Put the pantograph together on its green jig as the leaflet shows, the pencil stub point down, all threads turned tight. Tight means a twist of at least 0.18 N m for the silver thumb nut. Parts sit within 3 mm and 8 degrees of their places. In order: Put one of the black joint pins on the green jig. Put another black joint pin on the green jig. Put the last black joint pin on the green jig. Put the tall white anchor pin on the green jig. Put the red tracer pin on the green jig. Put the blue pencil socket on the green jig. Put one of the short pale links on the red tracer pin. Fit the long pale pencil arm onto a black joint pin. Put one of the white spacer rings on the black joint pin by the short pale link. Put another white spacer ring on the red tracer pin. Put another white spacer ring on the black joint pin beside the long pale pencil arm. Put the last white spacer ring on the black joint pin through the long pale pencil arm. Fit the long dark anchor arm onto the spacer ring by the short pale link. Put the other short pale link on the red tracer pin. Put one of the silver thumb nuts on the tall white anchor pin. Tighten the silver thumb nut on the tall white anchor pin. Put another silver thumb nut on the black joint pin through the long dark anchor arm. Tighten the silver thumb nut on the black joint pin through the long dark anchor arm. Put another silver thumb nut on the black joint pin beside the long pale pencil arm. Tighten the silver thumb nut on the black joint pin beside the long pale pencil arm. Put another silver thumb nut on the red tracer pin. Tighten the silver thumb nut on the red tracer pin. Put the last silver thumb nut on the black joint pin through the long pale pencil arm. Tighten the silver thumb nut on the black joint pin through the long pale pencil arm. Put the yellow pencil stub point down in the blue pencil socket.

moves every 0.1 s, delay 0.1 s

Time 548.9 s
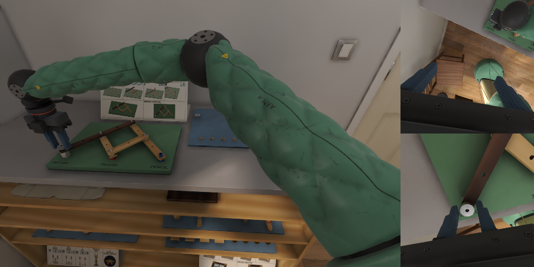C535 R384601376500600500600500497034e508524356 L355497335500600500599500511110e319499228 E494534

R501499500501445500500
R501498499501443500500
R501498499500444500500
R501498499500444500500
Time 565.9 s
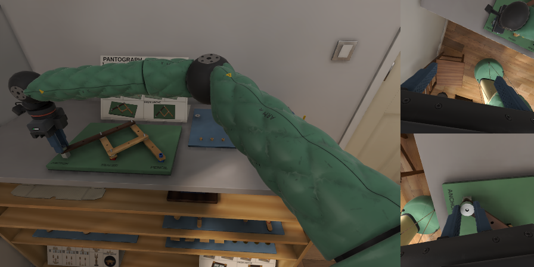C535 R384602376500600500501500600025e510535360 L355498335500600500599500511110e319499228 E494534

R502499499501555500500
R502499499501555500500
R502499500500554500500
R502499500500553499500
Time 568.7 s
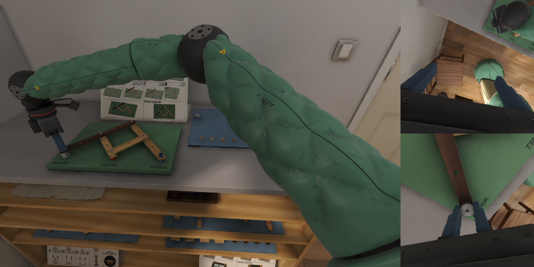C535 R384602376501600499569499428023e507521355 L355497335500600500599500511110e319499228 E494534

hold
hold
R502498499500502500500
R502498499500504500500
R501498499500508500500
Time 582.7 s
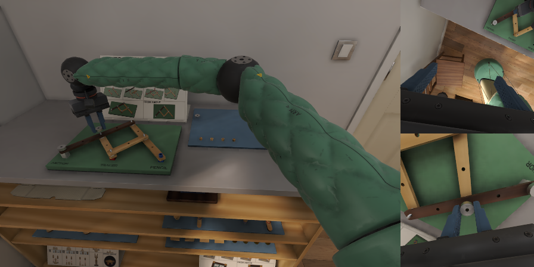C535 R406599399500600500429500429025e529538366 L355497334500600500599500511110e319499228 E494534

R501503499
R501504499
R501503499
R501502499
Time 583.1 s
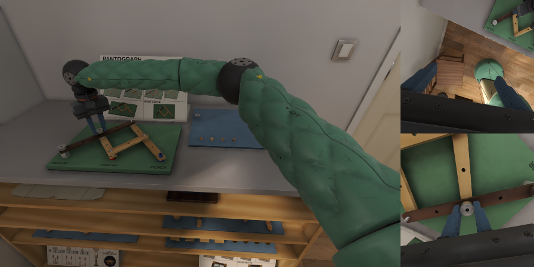C535 R406601399500600500429500429025e529539367 L355497334500600500599500511110e319499228 E494534

R501501499
hold
hold
hold
R502498499500522500500
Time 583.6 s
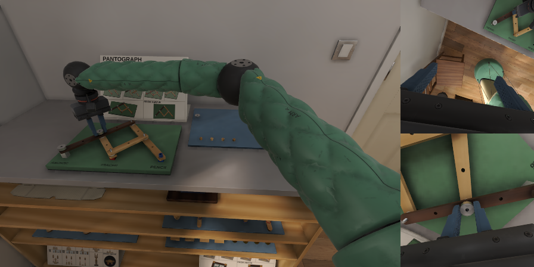C535 R406601399500600500429500429025e530540367 L355497334500600500599500511110e319499228 E494534

R502498499500543499500
R502498499500553499500
R501498499500554499500
R502499499500555500500
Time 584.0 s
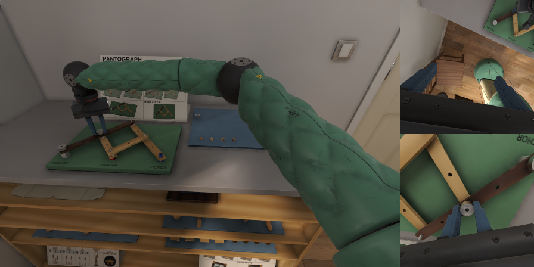C535 R406601399500600500402500480025e529538366 L355497334500600500599500511110e319499228 E494534

R502499498500554500500e491496497
R502498499500554500500
R502498498500554499500
R502498498500554499500
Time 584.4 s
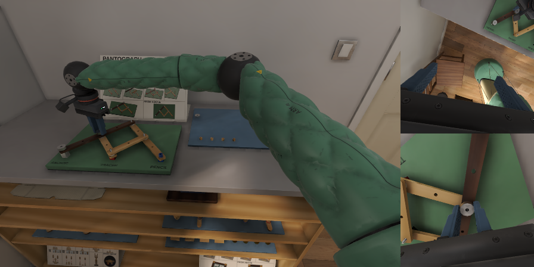C535 R406601399500600500411500546025e529536366 L355497334500600500599500511110e319499228 E494534

R502498498500554499500
R501498498500554500500
R501498498499555500500
R501498498499554500500
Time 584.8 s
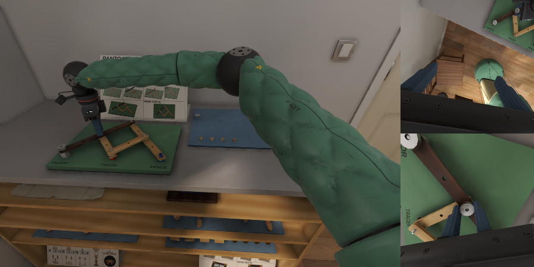C535 R406601399500600500469500595025e529533365 L355497334500600500599500511110e319499228 E494534

R501498499499553500500
R501499498500553500500e489495496
R501499498500554500500
R501499498500554500500
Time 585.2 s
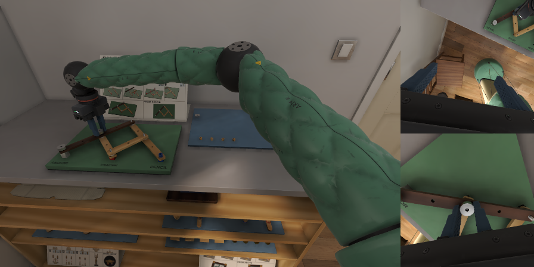C535 R406601399500600500545500589025e528529364 L355497334500600500599500511110e319499228 E494534

R501498499500554500500
R501498499500555500500
R501499499500554500500
R501499499500554501500e488493495
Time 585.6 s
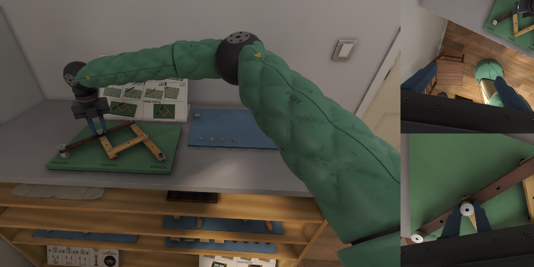C535 R406601399500600500597500524025e527523363 L355497335500600500599500511110e319499228 E494534

R501498499500555501500
R501499499500554500500
R501499499500554500500
R501499499500554500500
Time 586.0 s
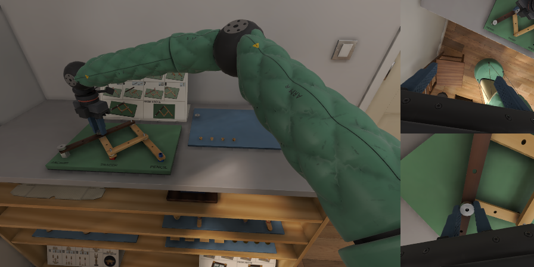C535 R406601399500600500590500457025e525518361 L355497335500600500599500511110e319499228 E494534

R501498499500554501500
R501498499500553500500
R501499499500550500500
R501498499500533500500
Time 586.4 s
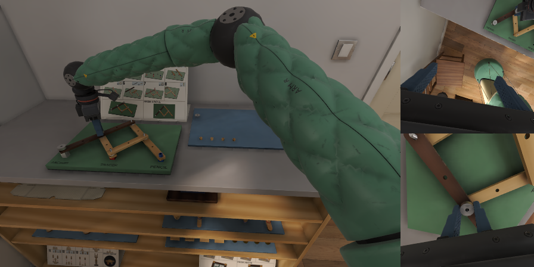C535 R406601399499600500535500406025e523513359 L355497335500600500599500511110e319499228 E494534

hold
R502498500500502500500
hold
hold
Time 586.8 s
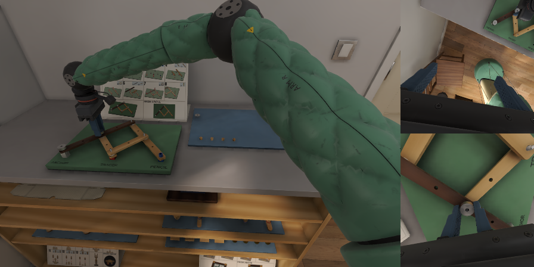C535 R406601399500600500506500400025e522510357 L355497335500600500599500511110e319499228 E494534

R501499499501498500510
R501499499501493500509
R501498499500475500500
R502498499500456500500
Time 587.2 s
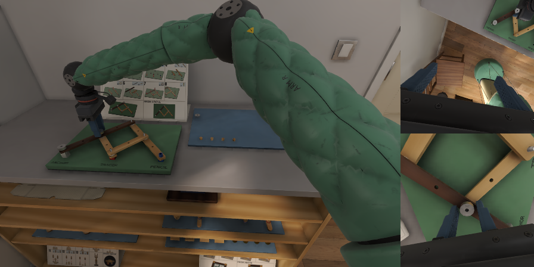C535 R406602399500600500514500401034e523512358 L355497335500600500599500511110e319499228 E494534

R502499499500446500500
R501498499500445500500
R501498499500444500500
R501498499500444501500
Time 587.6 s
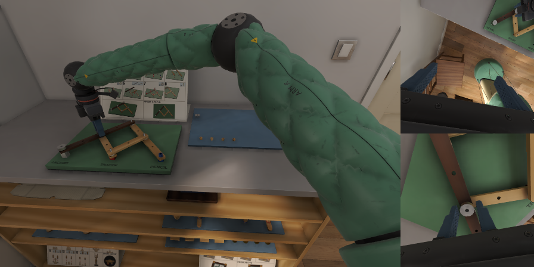C535 R406602399500600500571500430034e525517360 L355497335500600500599500511110e319499228 E494534

R501499498500444501500e496520505
R501498499501445500500
R501498499501444500500
R501499499500445500500
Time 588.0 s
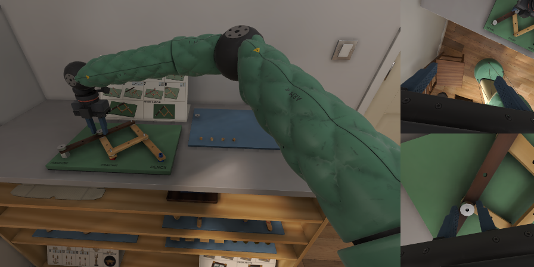C535 R406602399500600500600500503034e527522363 L355497334500600500599500511110e319499228 E494534

R501499499500444500500
R501499498500444500500
R501498499500444500500
R502498499500444500500
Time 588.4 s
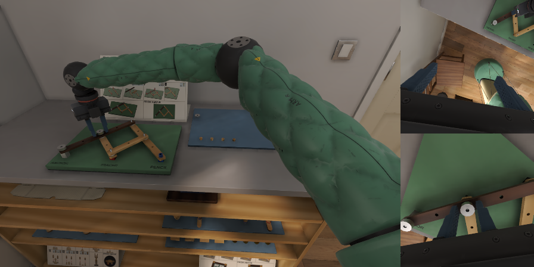C535 R406602399500600500568500573034e528528364 L355497335500600500599500511110e319499228 E494534

R502498499500444500500
R501498499500444501500e493514501
R501499499500445500500
R501498499500445500500
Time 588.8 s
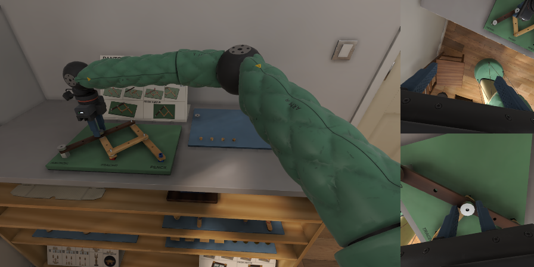C535 R406602399500600500494500600034e528532365 L355497334500600500599500511110e319499228 E494534

R501498499500445500500
R502498500500444500500
R502498499500445500500
R501498499500444500500
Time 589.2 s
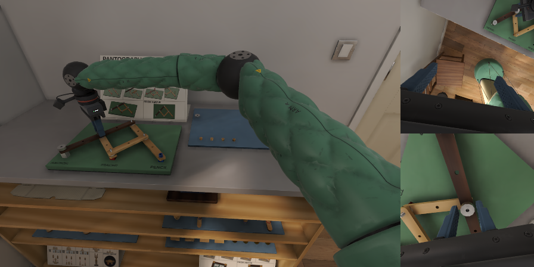C535 R406602399501600500425500566034e529536366 L355497334500600500599500511110e319499228 E494534

R501499499500444500500
R501498499500445500500
R501498499500445500500e492509499
R501499499500448500500
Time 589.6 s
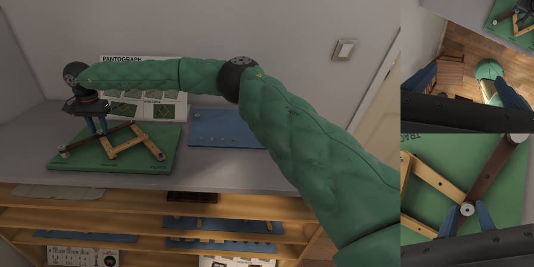C535 R406601399500600500400500492034e529539367 L355497334500600500599500511110e319499228 E494534

R501499499500466500500
R501498499500486500500
hold
R501498499
